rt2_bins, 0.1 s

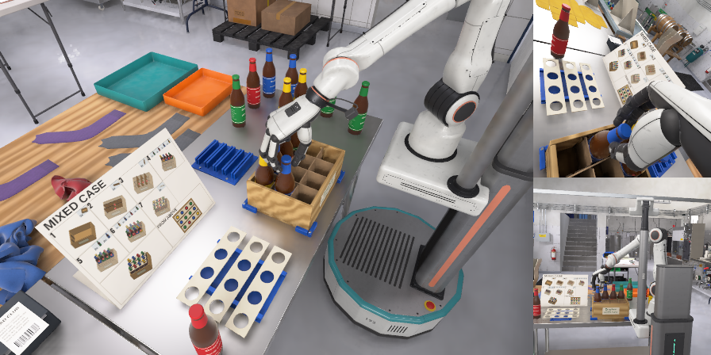R 418 403 217, 0 2 -100, 71 71 1, 30, tips 22 41 176, 34 92 178, 9 93 178, -15 60 80, -32 59 73. Base. Camera 137 1034 859, 34 -61 -71, -88 -48 0

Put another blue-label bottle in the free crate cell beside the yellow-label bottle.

0 128 128 128 128 128 128 189 128 128 128 128 128 128 128 128 128 128 127 130 128 128 129 128 128 128
